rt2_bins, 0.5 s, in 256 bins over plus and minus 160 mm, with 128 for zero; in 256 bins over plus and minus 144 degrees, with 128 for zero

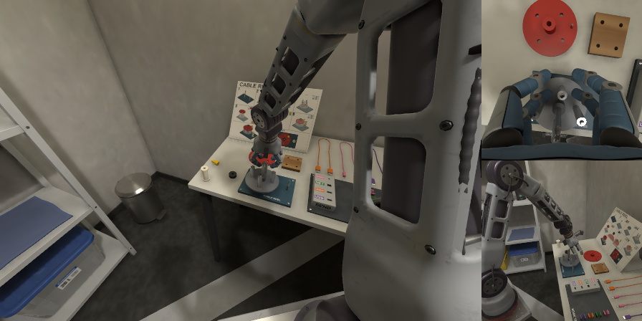R 829 -16 84, 32 -15 -93, -37 -93 2, 31, tips 18 -24 146, 18 24 146, -18 24 146, -18 -25 147. Base. Head -10 39. Camera 321 175 514, 77 -14 -63, -17 -98 0

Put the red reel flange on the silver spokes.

0 152 123 135 128 127 131 168 128 123 128 128 133 128 128 132 128 128 125 128 128 128 128 128 128
